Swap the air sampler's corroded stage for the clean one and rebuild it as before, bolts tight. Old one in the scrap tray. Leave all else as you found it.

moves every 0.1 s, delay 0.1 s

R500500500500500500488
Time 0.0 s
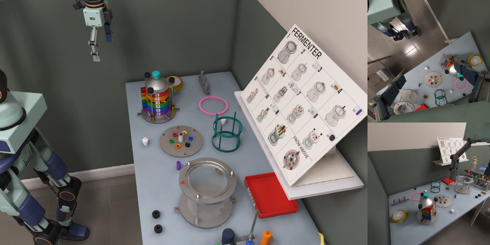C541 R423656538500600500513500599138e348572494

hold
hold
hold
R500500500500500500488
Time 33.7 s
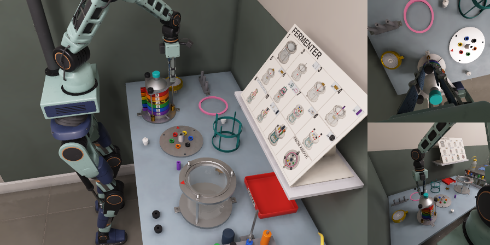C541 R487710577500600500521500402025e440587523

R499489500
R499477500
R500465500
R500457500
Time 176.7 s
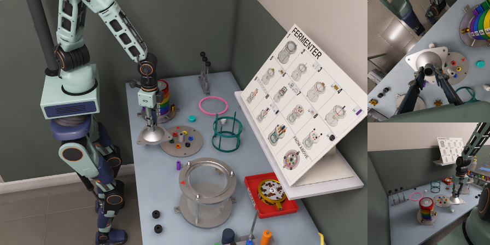C541 R469720509500600498527501596027e419580513

R504467549501488500500
R505468548501486500500
R508472541501485500500
R509478532501485501500
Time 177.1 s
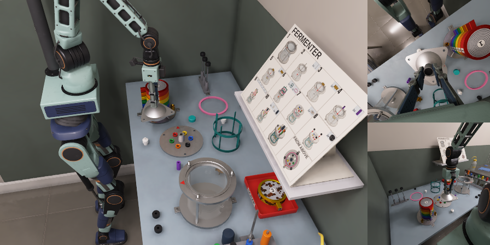C541 R470706529501600498508502600027e410574527

R508485520501488501500
R505492512501492500500
R505492516501492499500
R504489526500489500500
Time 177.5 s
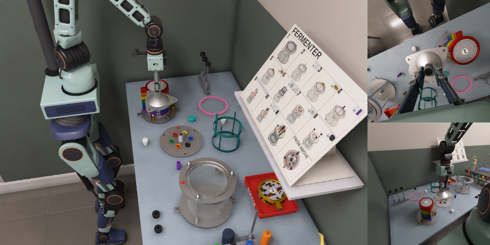C541 R473701538500600499492501600027e407573531

R500489541500490500500
R495492552500493500500
R490494557
R489496554501499500500
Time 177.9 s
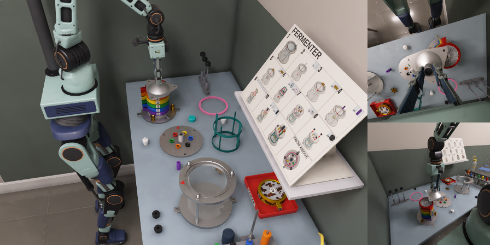C541 R472697557500600498479502598027e406572535

R491498542
R494499528
R497499514
hold
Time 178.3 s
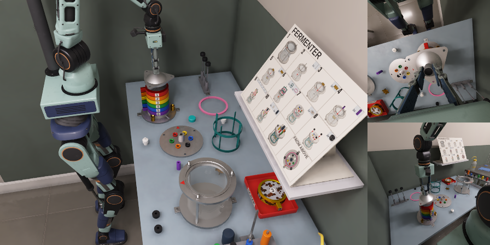C541 R468696573500600499479501598027e408573538

hold
hold
hold
R501507499e510503493
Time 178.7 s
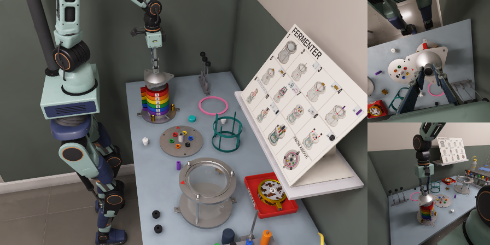C541 R468696573500600500479500598027e408573538

R501515499
R501517499
R500515500
R499511500
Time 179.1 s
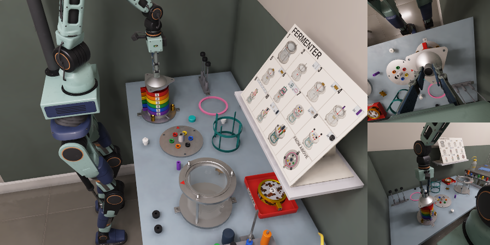C541 R469702573500600499479501598027e414574535

R500508499
R500504500
R500501500
hold
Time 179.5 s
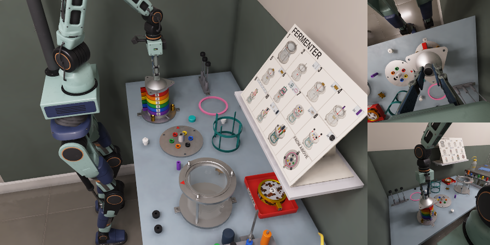C541 R468705573500600500479500598027e417575534

hold
R500501500500500500514
hold
hold
hold
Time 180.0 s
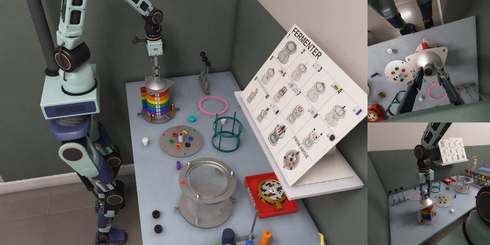C541 R468705573500600500479500598040e417575534

hold
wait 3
R500490500
R501480500
R505475500
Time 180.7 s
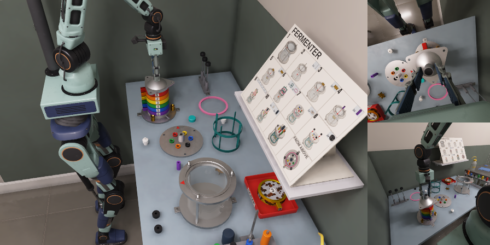C541 R469704573500600500479500598041e416575534

R511477500
R516483499500499500500
R519492497500497500508
R529506493500491500500
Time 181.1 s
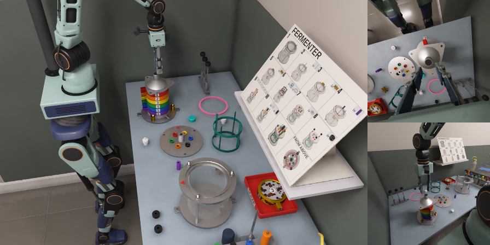C541 R473694573501600500478501598041e411573536

R540518489500485501513
R546528487500482501500
R546534487500482500507e554530478
R540540488500484499500e549532483
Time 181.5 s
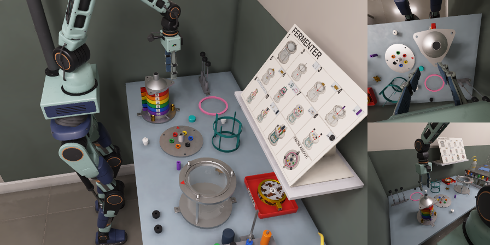C541 R489700568499600500460500592056e429581527

R534546488500487499500e544532488
R527551489500490498500e539532493
R522554490500493498504e535533496
R517555491500495499500e532534498
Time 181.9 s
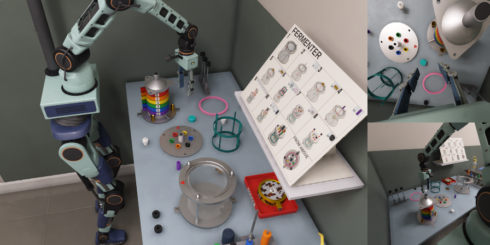C541 R504720563499600500442500582062e450595521

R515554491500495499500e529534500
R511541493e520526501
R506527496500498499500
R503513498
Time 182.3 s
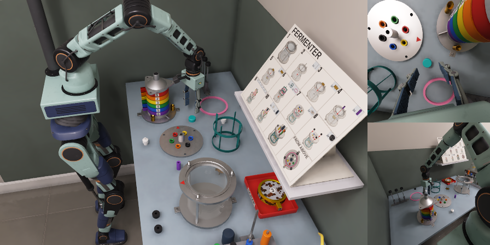C541 R510742560499600500437500578066e462610520

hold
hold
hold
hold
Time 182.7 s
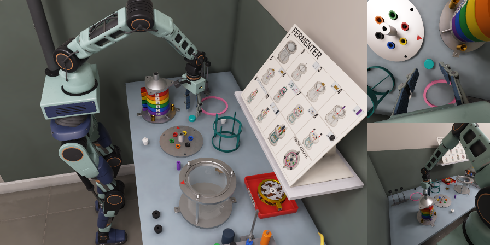C541 R511745559500600500436500577066e464612521

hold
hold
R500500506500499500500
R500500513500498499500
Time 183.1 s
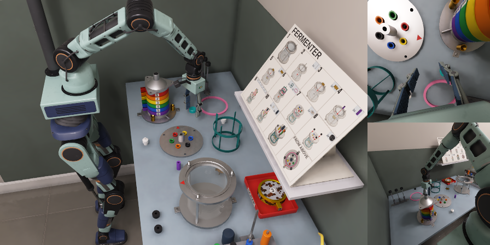C541 R511745559500600500436500577066e464612521

R500500522500496499500
R500499528500495500500
R500499525500495500500
R500500516500497500500
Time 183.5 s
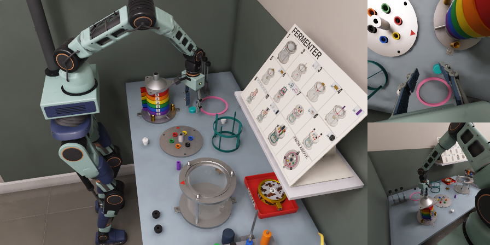C541 R511745568500600500432500574066e465612526

R500500507
hold
hold
hold
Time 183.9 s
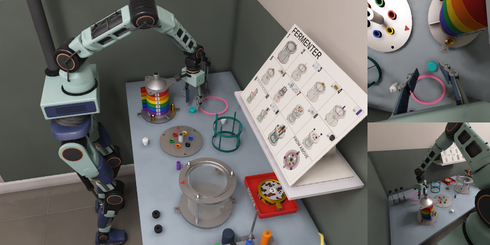C541 R511745572500600500430501572066e466613529

hold
R501507504500499500491
R501515507500499500484
R500520508
R500521507
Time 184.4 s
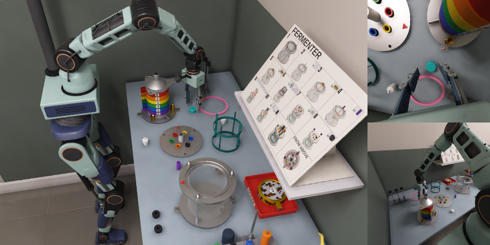C541 R511748574500600500430500571057e468615530

R501519504e508514502
R501516501500499500460e507513500
R500508500500500500460
R500503500500500500460
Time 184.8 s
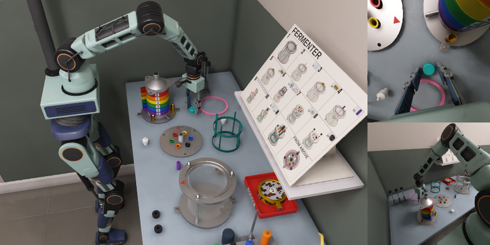C541 R511756576500600500430500571044e471621532

R501501499500500499465
hold
R500501500500500500500
hold
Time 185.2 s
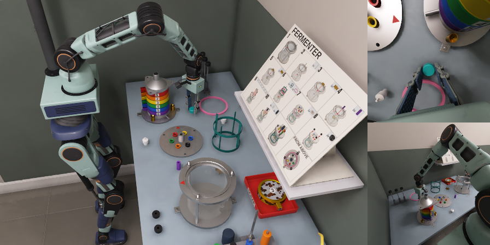C541 R511757576500600500430500571035e471621532

hold
R500492500
R499482500500501500500
R496470500500506500500
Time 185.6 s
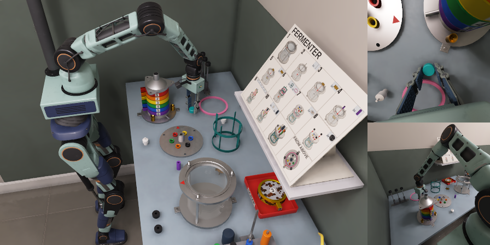C541 R511756576500600500430500571035e471621532

R492462499500513500500
R488451499500519500500
R485443500500522500500
R482441500500523501500e465460497
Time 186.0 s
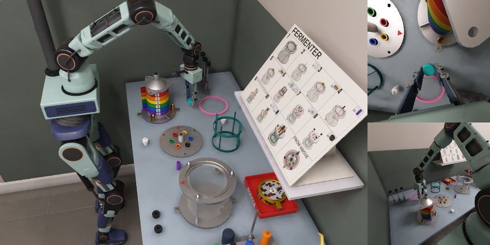C541 R508739575501600500443501582035e463608531

R480441500500523501500e462462496
R475443498500518501500
R469446498500513501500
R463451498500507501500
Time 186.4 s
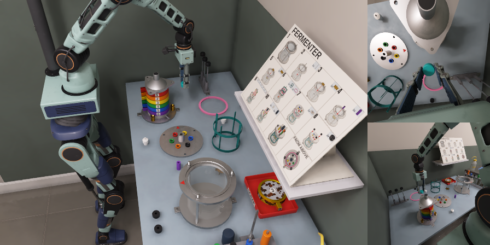C541 R499714575502600500471500596035e445590530

R458456498500503501500
R452467497
R450480497
R458495497
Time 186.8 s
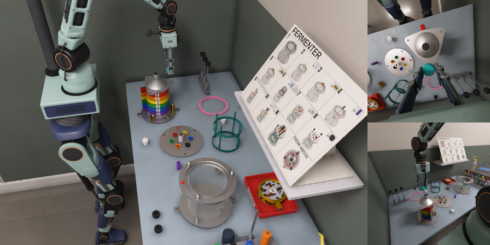C541 R482695574502600500478501598035e420576533

R472506498
R487507499
hold
hold
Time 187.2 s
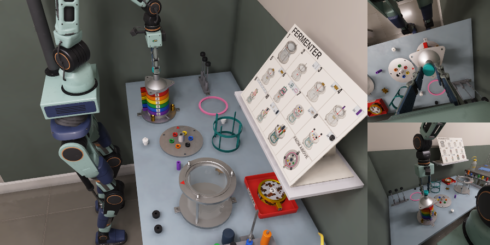C541 R468696573501600499478501598035e407572538

R500500500
R500501500
R499504500
R499507500
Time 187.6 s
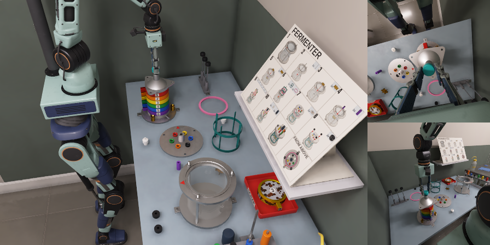C541 R468696573501600500478501598035e407572538

R499508500
R500507500
R500507500
R500507500
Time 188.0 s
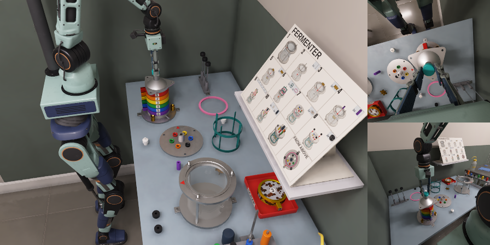C541 R468699573501600500478501597035e410573537

R500507500
R500506500
hold
hold
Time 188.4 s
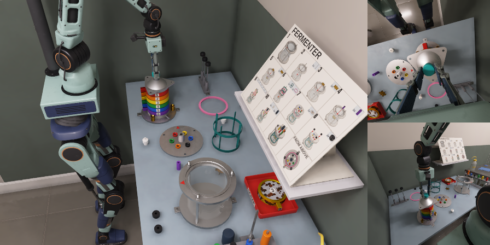C541 R468702573501600500478500597035e413574536

hold
R500503500
R500505500
R500507500
R500509500
R500511500
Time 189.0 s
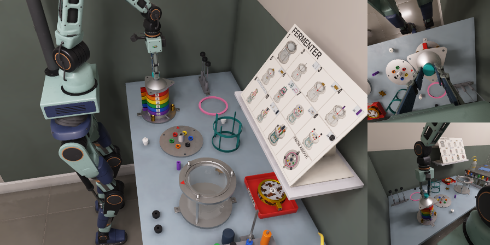C541 R468702573501600500478501597035e413574536

R500513500
hold
R499512500
hold
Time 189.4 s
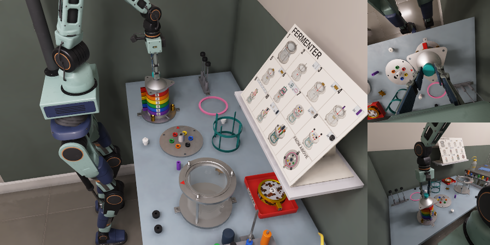C541 R468702573501600500477500597035e414574536

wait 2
R499508500
R499505500
R499501500
R499498500
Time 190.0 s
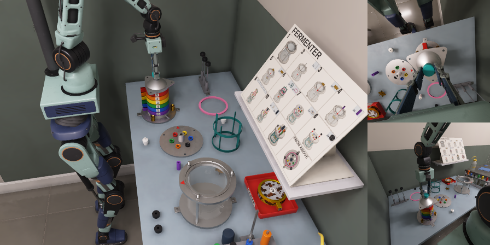C541 R468703573501600500478500597034e413574536

hold
R500497500
hold
hold
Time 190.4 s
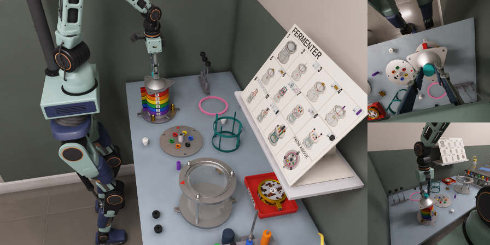C541 R468702573501600500478500597034e413574536

R500499500
R500498500
hold
hold
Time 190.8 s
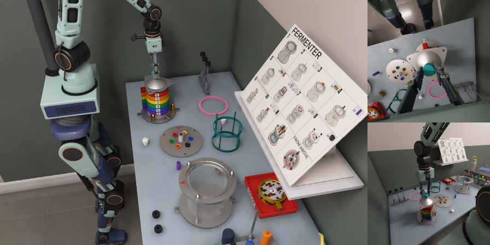C541 R468701573501600500478500598034e412574536

hold
R501501500
R500503500
R500504500e507502495
R500504500e507502495
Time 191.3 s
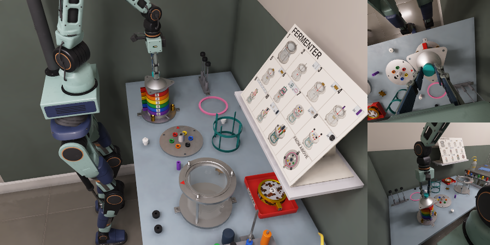C541 R468702573501600500478501597034e413574536

Re504502498
hold
hold
hold
R500502500500500501514
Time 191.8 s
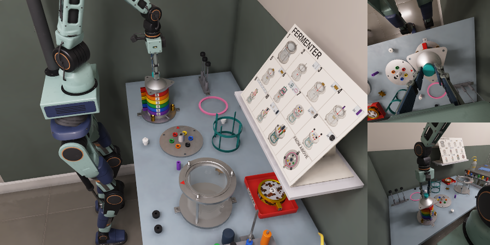C541 R468702573501600500478500597034e414574535

hold
R500502500
hold
hold
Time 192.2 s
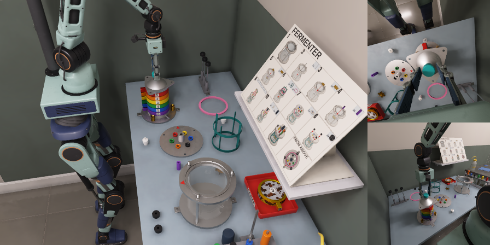C541 R468703573500600500478500597049e415574535

hold
R501490500
R504480502500497500500
R516478508500488500500
R530483515500481500500
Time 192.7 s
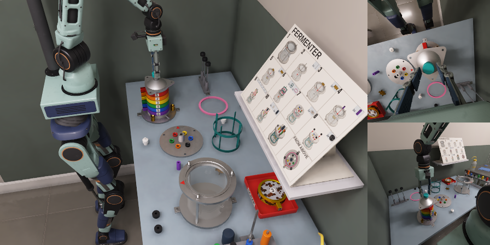C541 R469699573500600500476500597049e412573536

R541494525500483500500
R546504534499487500500
R547509538499490500500
R548509539500491500500
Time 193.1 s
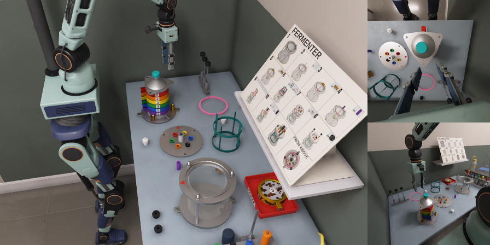C541 R485695583500600499453500588049e429580533

R547509538501491499500
R547509538501490499500
R548510538500488499500e541540523
R548511537500485499500
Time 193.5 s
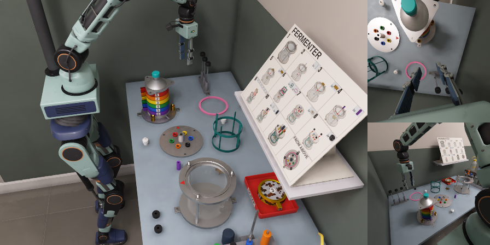C541 R505699600499600500441500581049e451595540

R547511534501482499500
R543510530501481499497
R532509521501484499500
R520506512500489498500
